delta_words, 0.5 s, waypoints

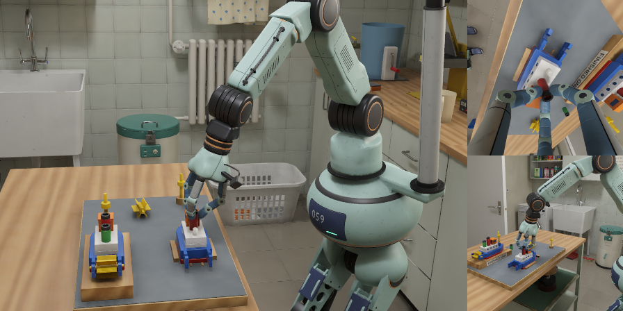R -69 550 1256, -29 96 -3, -94 -29 -17, 14, tips 0 -13 145, 14 8 146, -13 8 146. Base. Camera 676, 1 31 95, 100 -3 0

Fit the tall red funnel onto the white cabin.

R right 1 up 10 open 9t500495500i503502500m497502500
